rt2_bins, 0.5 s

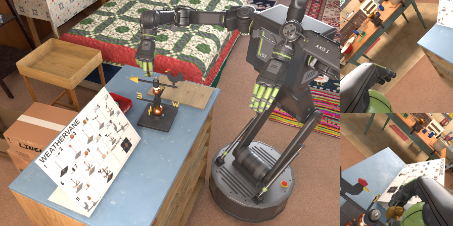R 528 -288 280, 1 4 -100, 74 67 3, 17, tips 15 30 124, 24 60 125, 6 63 125, -10 43 56, -22 42 51. L 383 179 389, 0 0 -100, -95 -31 0, 96, tips 15 12 123, 21 -106 124, 4 -106 125, -13 -107 122, -28 -104 102. Base. Camera 1077 639 1059, -42 -59 -69, -81 58 -1

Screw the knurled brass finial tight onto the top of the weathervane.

0 123 131 128 128 125 128 248 128 128 128 128 128 128 128 128 128 128 128 128 128 128 128 128 128 128 128 128 128 0 128 128 128 128 128 128 128 128 128 128 128 128 128 128 128 128 128 128
